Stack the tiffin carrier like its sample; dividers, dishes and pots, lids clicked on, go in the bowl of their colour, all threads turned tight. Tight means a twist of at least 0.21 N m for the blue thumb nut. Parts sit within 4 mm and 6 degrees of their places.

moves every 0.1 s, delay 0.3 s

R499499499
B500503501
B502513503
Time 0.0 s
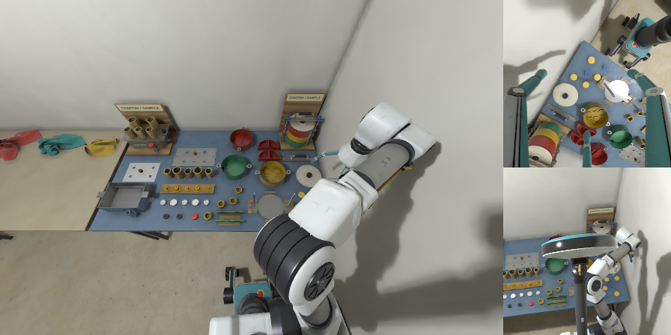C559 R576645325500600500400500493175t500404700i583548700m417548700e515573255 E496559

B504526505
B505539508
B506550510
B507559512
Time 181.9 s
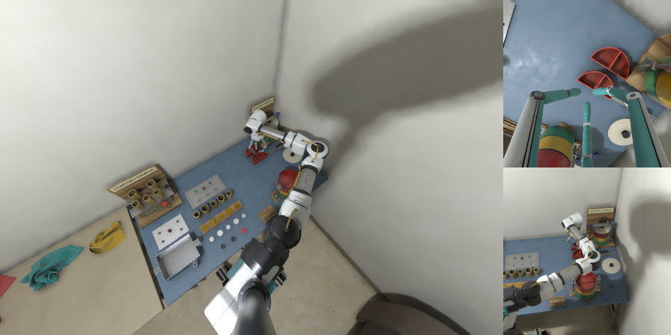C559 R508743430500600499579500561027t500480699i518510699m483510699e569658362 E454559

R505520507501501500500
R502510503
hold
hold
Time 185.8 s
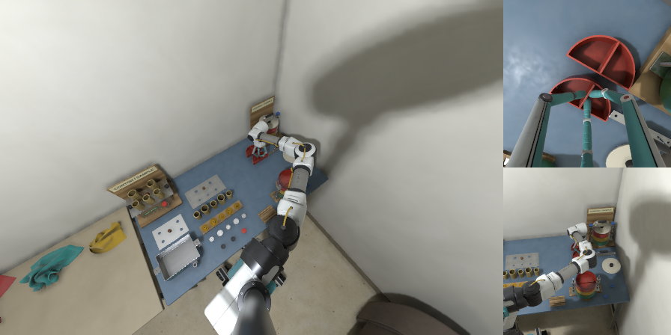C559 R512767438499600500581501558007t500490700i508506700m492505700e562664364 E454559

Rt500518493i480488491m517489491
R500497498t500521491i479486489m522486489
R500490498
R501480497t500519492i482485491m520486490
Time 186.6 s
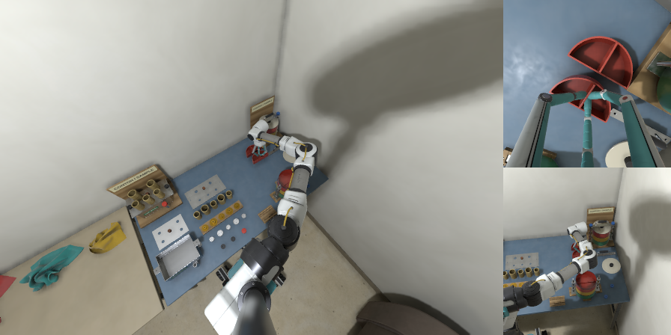C559 R513762437499600500581501558000t500493699i504504698m495504698e565662363 E454559

R515440476
R516441476i483484490
R516441475
R517443474m518485490
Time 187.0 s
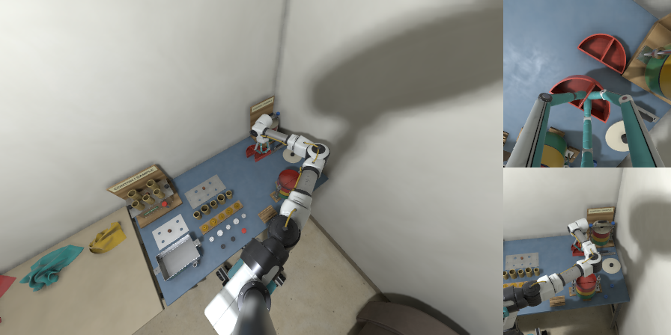C559 R518744430499600500581500558000t500493699i504504698m495504698e576658358 E454559

R521448468
R526455462
R531468455499499500500
R534480450i484483490m518484490e539504463
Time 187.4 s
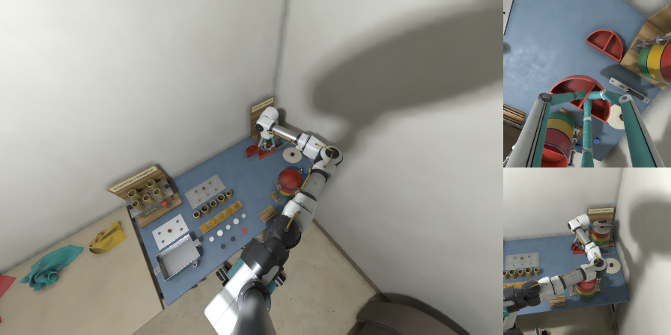C559 R523725422499600501581500558000t500492699i504504698m495504698e585655352 E454559

R536492447e540507458
R537499446e539509455
R537505447e536508451
R536509448m517484490e534507449
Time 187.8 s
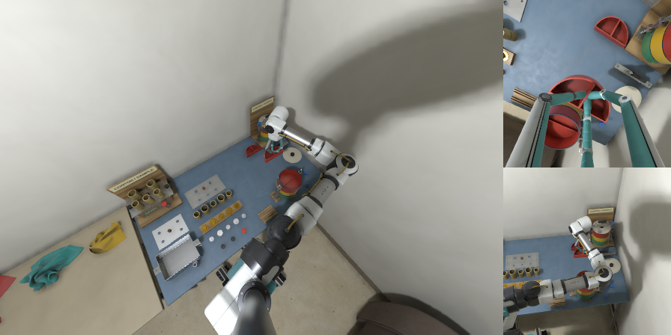C559 R535716406499600501581500559000t500492699i504503698m495503698e598655339 E454559

R534513450e530506449
R531514454e526505450
R524513463
R517510473i485483491m516484491
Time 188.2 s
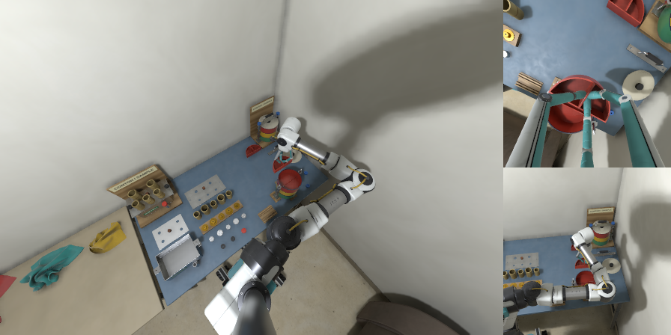C559 R547720389499600500581501559000t500492699i504503698m495503698e610659322 E454559

R509505485
hold
hold
hold
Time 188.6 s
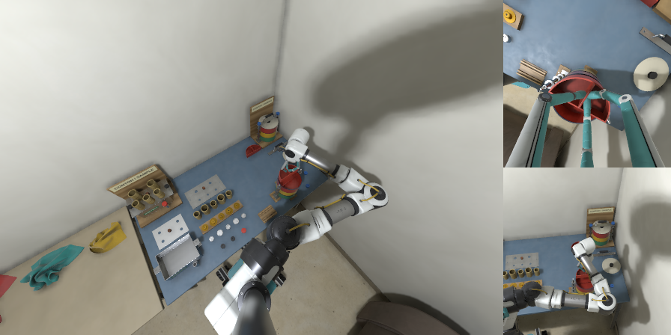C559 R554724379499600500581501559000t500492699i504503698m495503698e616659310 E454559

hold
Rt499520492i486483491
hold
R498499500
hold
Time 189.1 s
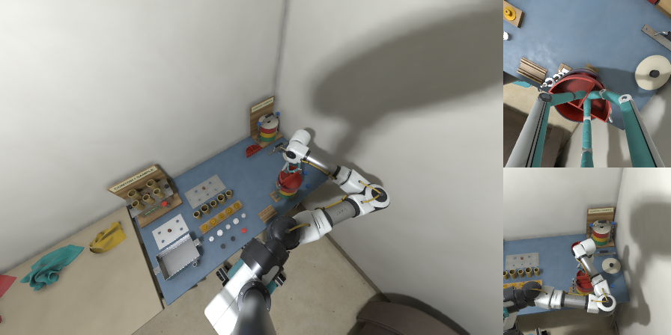C559 R554724379499600500581501559000t500492699i504503698m495503698e616659310 E454559

hold
hold
Ri487482491m515484491
hold
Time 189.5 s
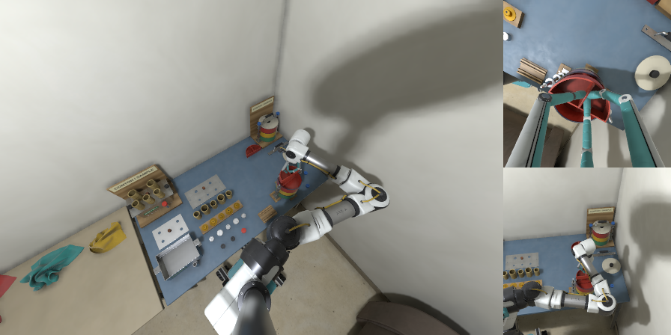C559 R554724379499600500581501559000t500492699i504503698m495503698e616659310 E454559

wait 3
Ri488483492m514484492
hold
hold
R501502499501499501500
R502506498501498502500
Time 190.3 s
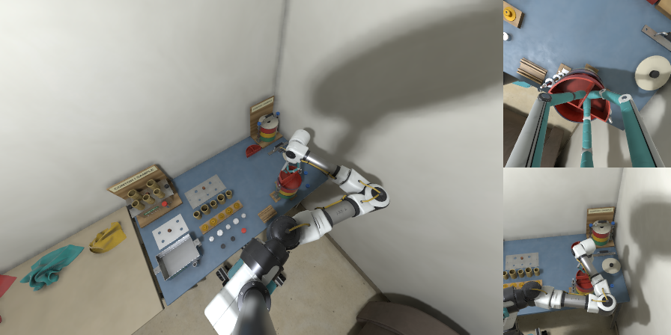C559 R554724379499600500581501559000t500491699i504502698m495502698e616659310 E454559

R502508498
R501508498
R500507499t499521491i489482492m513483491
R499506499
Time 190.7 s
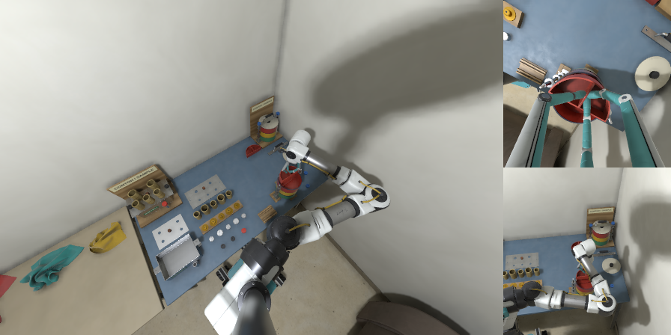C559 R555726379498600500580502560000t500491699i504502698m495502698e616660309 E454559

hold
hold
hold
hold
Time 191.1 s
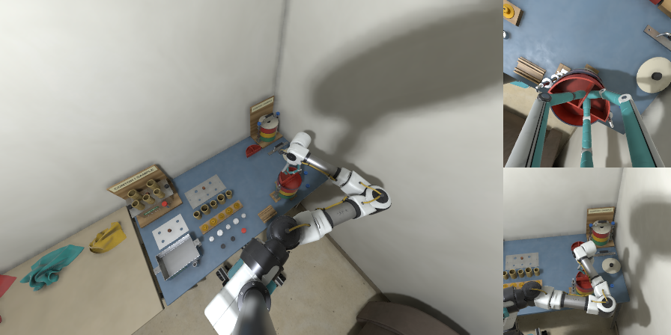C559 R555728379497600500580502560000t500491699i504502698m495502698e616659308 E454559

R499506500e500503501
R498512501t499522491i490483492m512484492e500503502
R498517501e499502503
R498517501e499500503
R499516499e500501501
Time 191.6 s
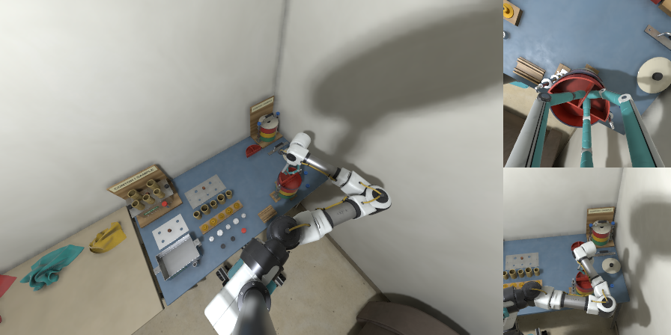C559 R555730379497600500580502560000t500491699i504502698m495502698e616660309 E454559

R500514499501500500500
R500511498
R500509497
hold
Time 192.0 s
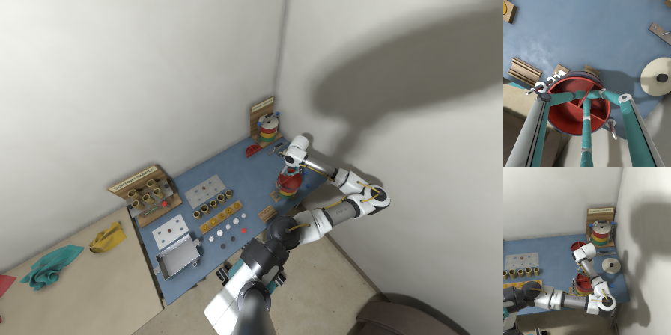C559 R554736379497600500580502560000t500491699i504502698m495502698e616660309 E454559

hold
hold
hold
Rt500511496i495491497m506492496
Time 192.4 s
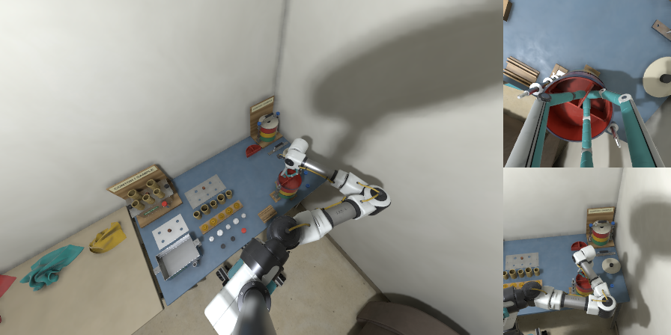C559 R555739379497600501580502560000t500491699i504502698m495502698e616660308 E454559

Rt500499500i500500501m500500501
Ri501500500m499500500
Rt500499500i501501500m499501500
Rt500499499i502501499m498501499
Rt500498500i503501500m497501500
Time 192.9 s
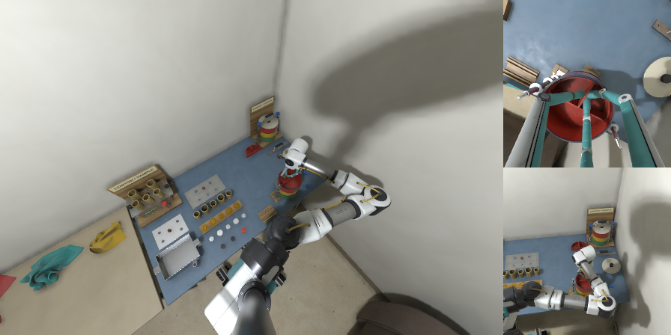C559 R555739379497600501580502560003t500488700i505503699m494503699e616660308 E454559

Rt500495500i507503500m494503500
Rt500496500i506503501m494503501
Rt500499500i504503501m496503501
hold
R500496499
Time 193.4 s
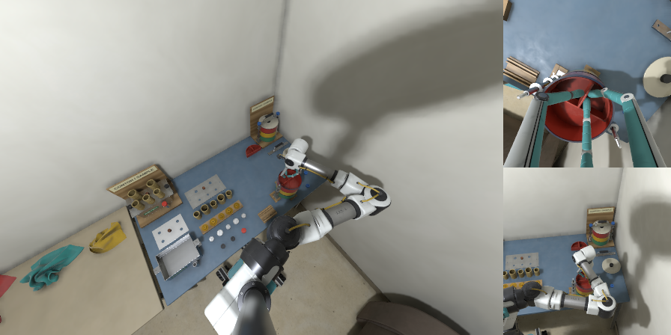C559 R555739379497600501580502560014t500484699i511505698m489505698e616660308 E454559

R500491499i501501500
R499484499
R499478499
R499476499
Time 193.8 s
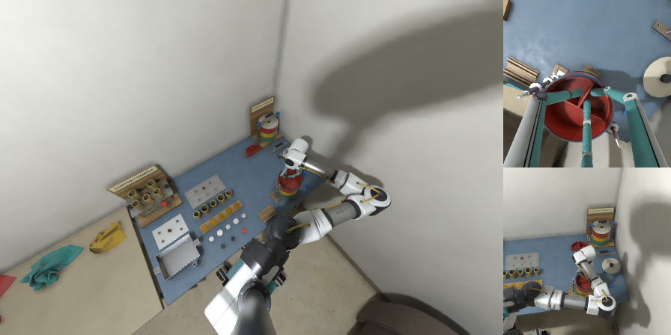C559 R555738379497600501580502560018t500484699i513508699m487507699e616660308 E454559

R499478499e499502502
R499484500
R499491499
hold
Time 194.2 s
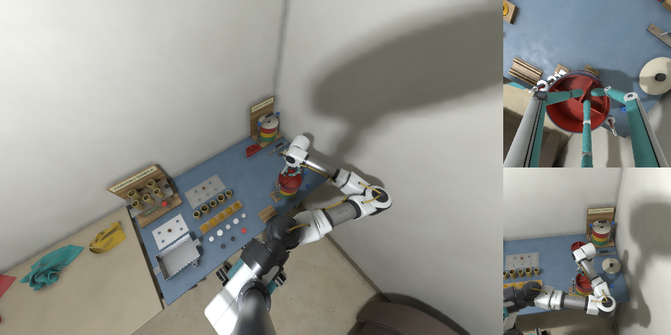C559 R555731379497600501580501560018t500484699i514508699m487507699e617659308 E454559

R500498499
hold
hold
hold
R493499508t500497500i502501500m497502500
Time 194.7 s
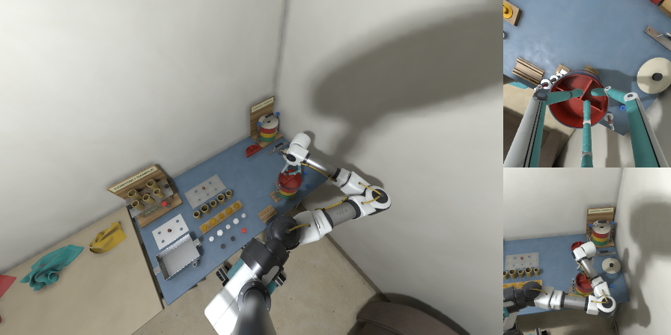C559 R555729379497600501580502560018t500484699i514508699m487507699e616660308 E454559

R485499517t500495500i504502500m495503500
R474499532500501499500
R467499543m498501500e476497553
R461499550e468497559
R459499553500501500500e463497559
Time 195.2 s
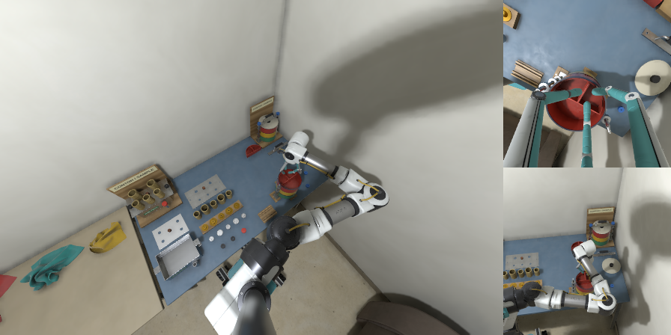C559 R551729384497600501580502560027t500480699i517510699m483510699e614659315 E454559

R458499554e460495557
R458498554501501500500
R458499554501501499500
R458500553
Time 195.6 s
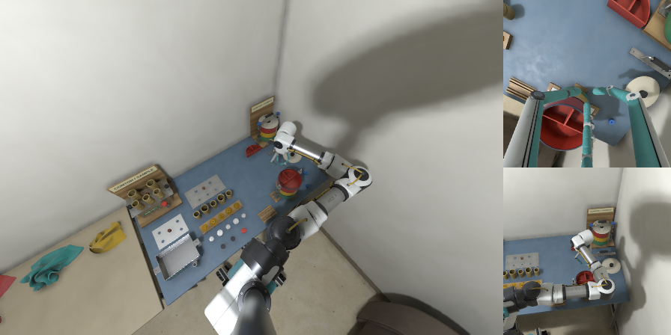C559 R538729402498600500581502559028t500479699i518510699m482510699e602657335 E454559

R459505553501502499500
R460511552
R462520549e445499537
R464528547501501500500e442502533
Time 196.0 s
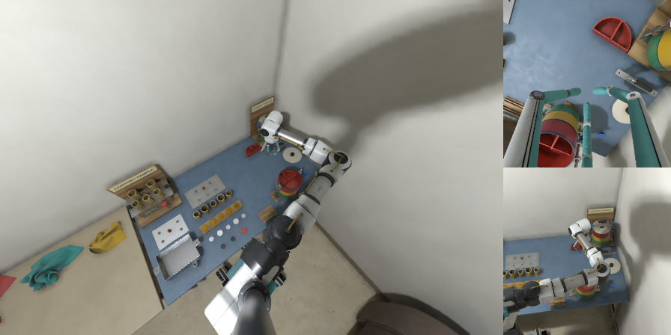C559 R523730421499600500581501558028t500479699i518510699m482510699e585656351 E454559

R467535543e442505529
R469541540e439511526
R472544537e437515522
R474542534501501500500
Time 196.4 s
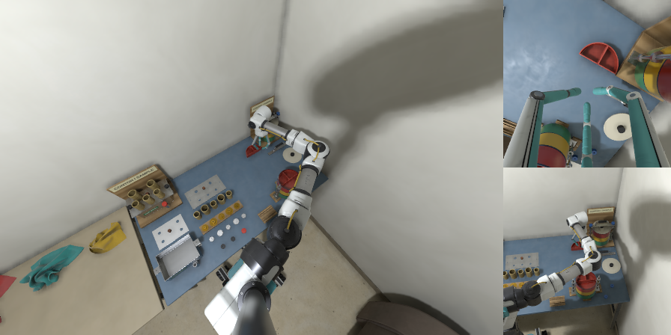C559 R511739438499600499582501557028t500479699i518510699m482510699e566656363 E454559

R479534526
R485525518
R492513509
hold
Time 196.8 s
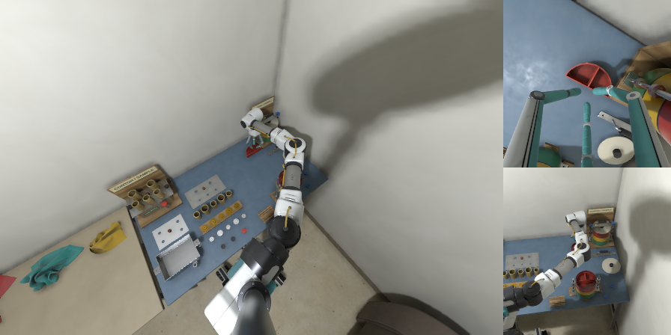C559 R502754450500600499583501556028t500479699i518510699m482510699e545662370 E454559

hold
hold
hold
hold
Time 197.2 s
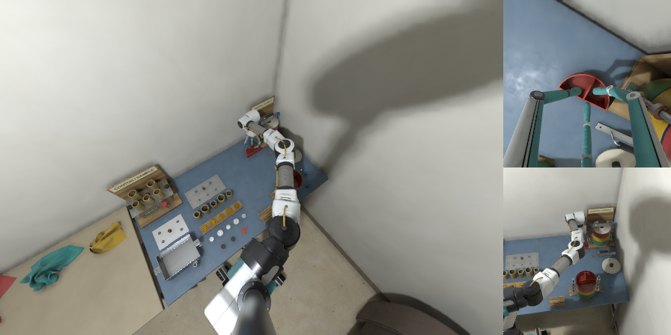C559 R500758453499600500583501556028t500479699i518510699m482510699e539664370 E454559

R501497497
hold
hold
hold
hold
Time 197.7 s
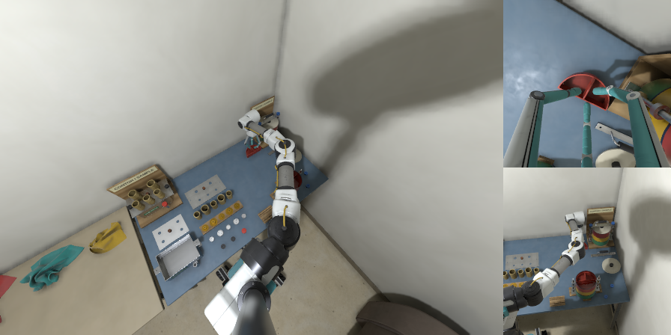C559 R500758453499600500583501556028t500479699i518510699m482510699e540664370 E454559

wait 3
R500504499501499499500
R500510501501498499500
R500517502
R500520502500498500500
R501519500500498500500
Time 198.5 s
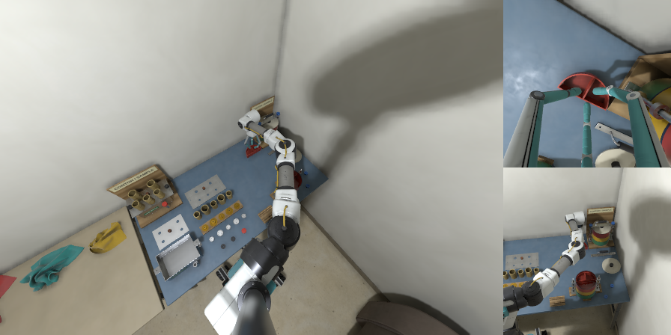C559 R500760453500600500582500557028t500479699i518510699m482510699e538665371 E454559

R501515499
R500508498
R500503497
hold
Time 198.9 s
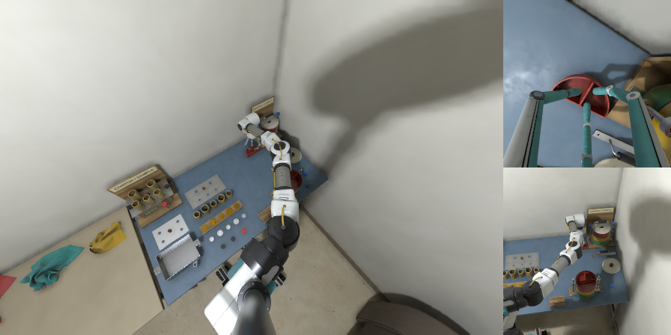C559 R500767454500600500581500559028t500479699i518510699m482510699e534669370 E454559

hold
hold
Rt500502500i498499500m502499500
Rt500505500i496498500m504498500
Ri496498500m504498500
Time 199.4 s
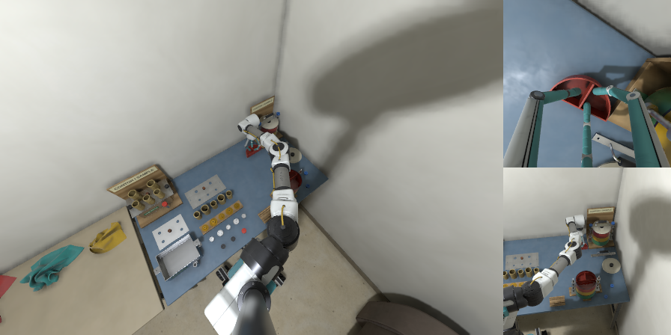C559 R500768455500600500581500559028t500480699i518510699m482510699e533669370 E454559

Rt500505500i496498500m504498500
Rt500505500i496498500m504498500
Rt500505500i496498500m504498500
Rt500505500i496498500m504498500
Rt500505500i496498500m504498500
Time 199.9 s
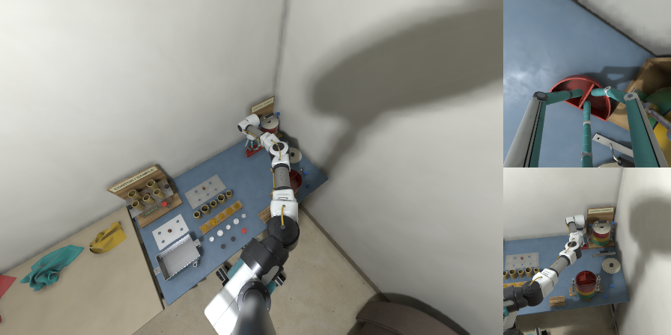C559 R500768455500600500581500559016t500486699i513507699m487507699e533669370 E454559

Rt500501500i496497500m504497500
Rt500499500i500499500m504497500
Rm505496500
Rm505496500
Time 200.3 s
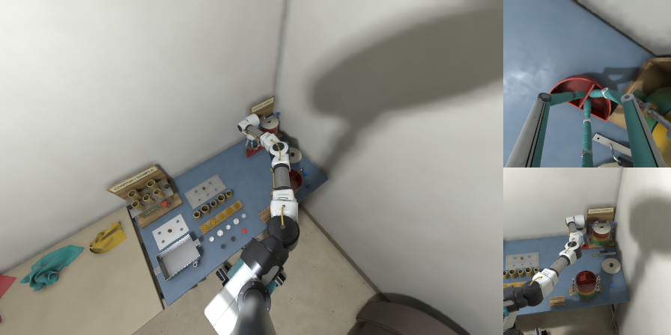C559 R500768455500600500581500559007t500491700i508506700m491506700e533669370 E454559

Rt500509497i490494496m508495496
Rt500516494i481489492m516490491
R500496497t500521491i476486488m522486487
R500489496t500519492
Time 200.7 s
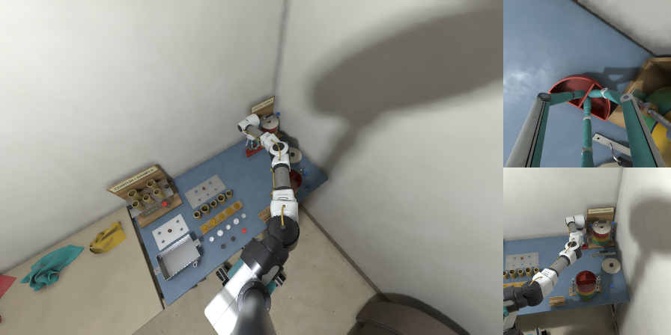C559 R500768455500600500581500559004t500489700i508505699m496503700e533669370 E454559

R501479494500498500500
R502466486500492500500
R503457478500486500500m521486488
R504448471500480500500e544475494
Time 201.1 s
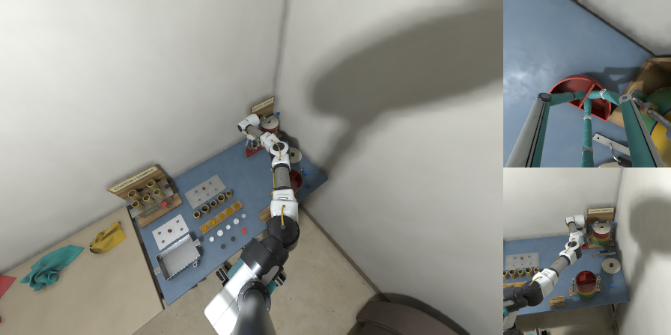C559 R500767454500600500581500559000t500492699i505503698m497503699e535668370 E454559

R504444467500478500500e544476491
R504442465500476500500e540477490
R504442464499476500500e537483488
R504441465499476500500e531486488
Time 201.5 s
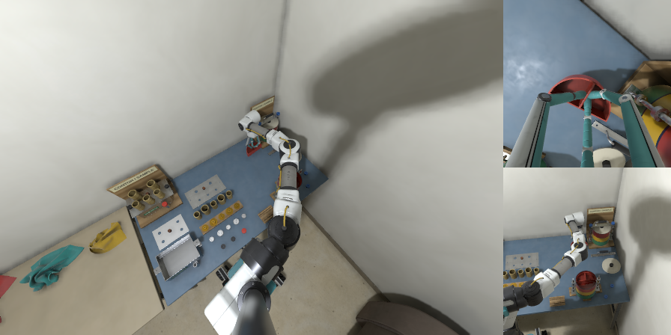C559 R501752448500600501570499571000t500492699i505503698m497503699e551660368 E454559

R504443465499476500500e527489490
R504442465499476500500
R504442464499476500500
R506443463499474500500
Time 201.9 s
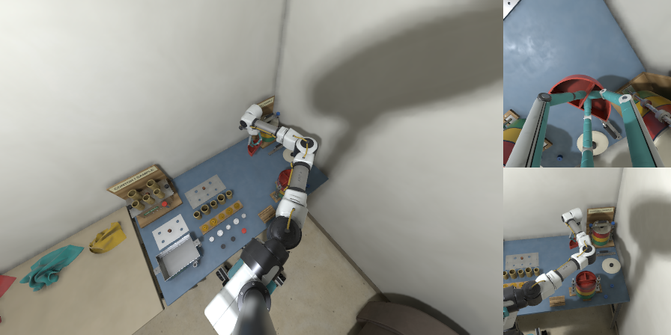C559 R502732436500600501547499588000t500492699i505503698m497503699e564654364 E454559

R508446462499471500500
R514453457499466500500
R520460452500460500500
R527471448500454499500
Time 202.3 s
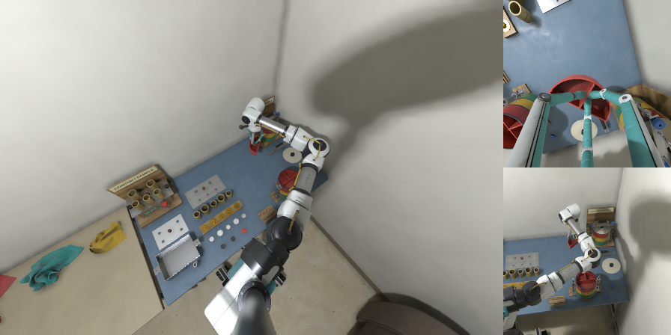C559 R504713425499600501519499598000t500492699i505503698m497503699e572651360 E454559

R531481446499450499500
R534491445499449499500
R536497446499448500500
R538501447499448500500
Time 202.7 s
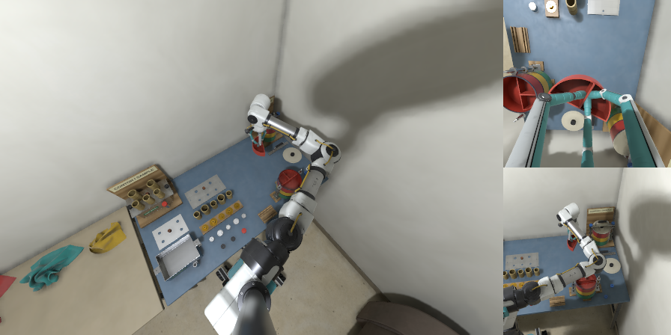C559 R511701409499600501471498596000t500492699i505503698m497503699e584652353 E454559

R540505449499448500500
R542512452499449499500e537518454
R544517456499450500500e538512448
R546524461499453500500
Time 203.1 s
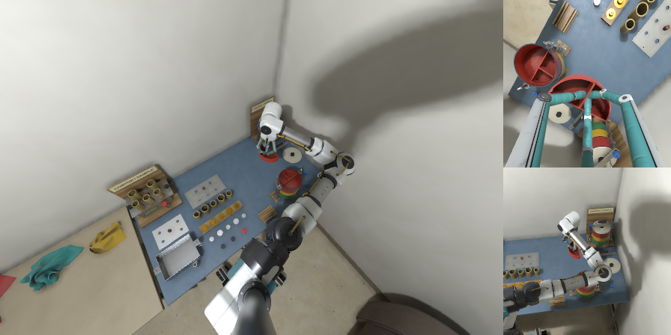C559 R523700391499600501421499561000t500492699i505503698m497503699e598657340 E454559

R548528466499455500500
R548532470500458499500
R548533473500459500500
R546533474500461500500
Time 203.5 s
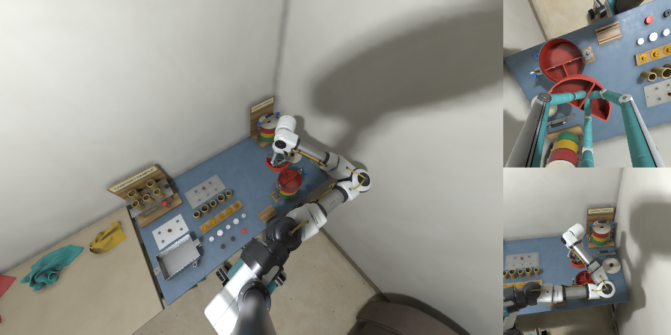C559 R539707377499600500400499508000t500492699i505503698m497503699e611661321 E454559

R543530476500464500500
R534524480500471499500
R524517486500479499500
R513509492500488499500
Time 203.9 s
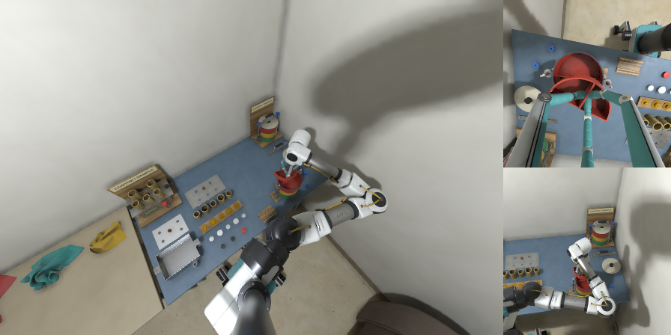C559 R555719368499600499408499461000t500492699i505503698m497503699e618664301 E454559

Re502477490
hold
R499499499
hold
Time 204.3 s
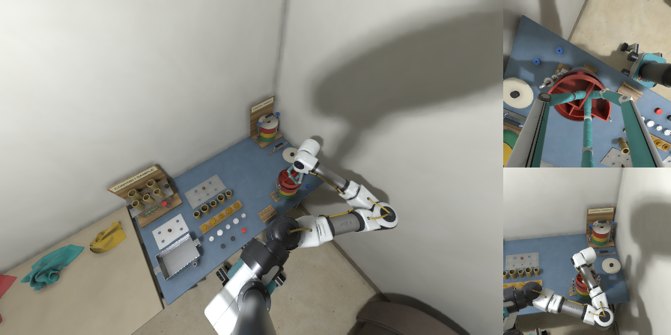C559 R563725364500600499420499440000t500492699i505503698m497503699e620663293 E454559

hold
hold
hold
R498499500
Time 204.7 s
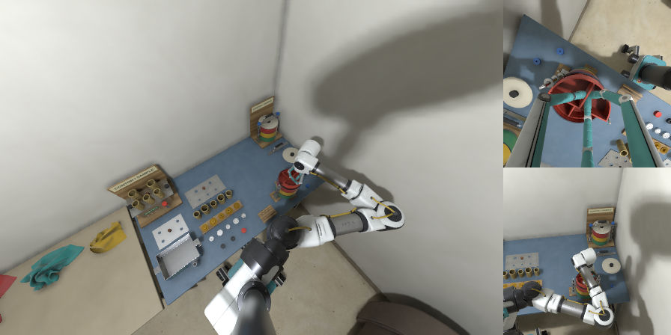C559 R563725364500600499420499440000t500492699i505503698m497503699e621658292 E454559

R497499501
hold
hold
hold
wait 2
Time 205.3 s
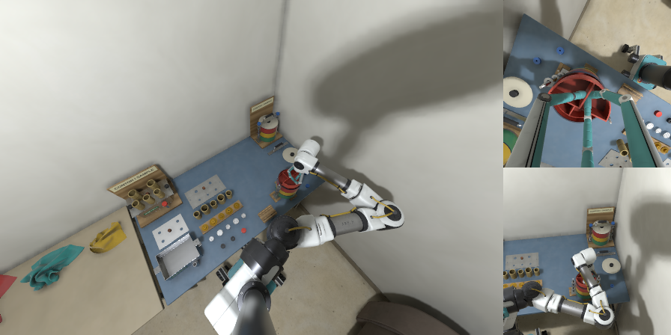C559 R563725364500600499420499440000t500492699i505503698m497503699e620658293 E454559

hold
Rm521485488
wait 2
R499502500500499500500
R499505501500497499500
R499508501
R499508501
R499507500
R500506499
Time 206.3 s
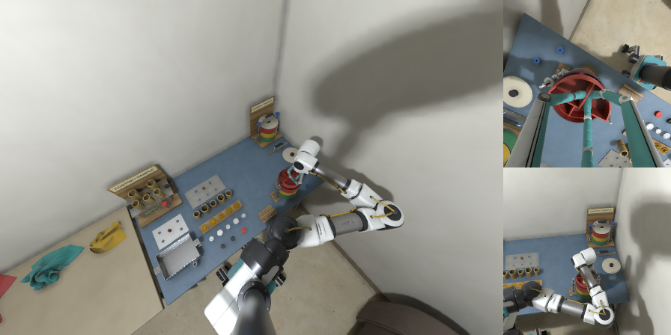C559 R563726365500600499421500438000t500492699i505503698m497503699e620658294 E454559

hold
R499501499
hold
hold
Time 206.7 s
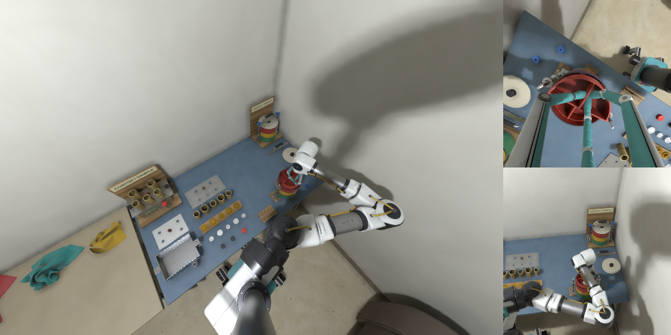C559 R563729365501600499422500438000t500492699i505503698m497503699e620658294 E454559

R499505499
R500512498e500503499
R501517497e500504498
R500518497e501504497
R499515499e501502499
